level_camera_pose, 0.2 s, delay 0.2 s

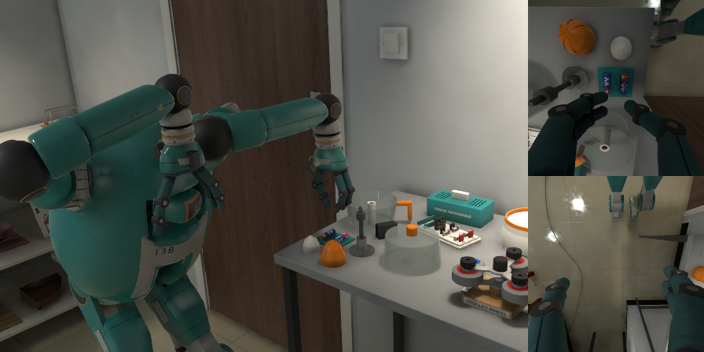R -179 433 1054, 0 100 0, 70 0 72, 126, tips 0 -75 146, 12 74 147, -12 74 147. L 123 547 1334, 3 100 0, -67 2 74, 22, tips 0 20 145, 12 -19 147, -12 -19 147. Base. Camera 643, -3 33 94, 100 8 0
R455608513500600500570500572126t500500500i500500500m500500500 L531637583503600500433502574022t500500500i500500500m500500500 B500500500

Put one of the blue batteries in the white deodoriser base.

R455608514 L525643583501600500432501573022
